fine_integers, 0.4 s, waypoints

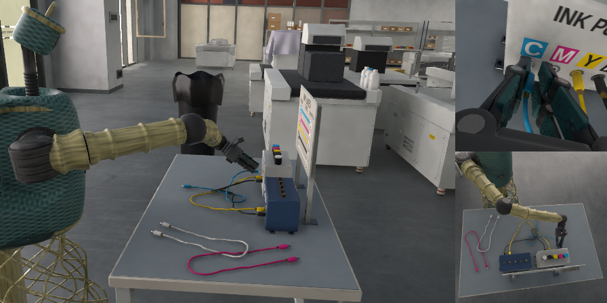R 957 206 72, 75 -38 -54, -45 -89 0, 14. Base. Camera 265 -1497 726, 30 91 -30, 95 -30 3
95747,20641,7183,25077,-5977,13673,1370,0,0,0

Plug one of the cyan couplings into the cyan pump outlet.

96359,20452,7216,25037,-6051,13706,0,18,2,-3
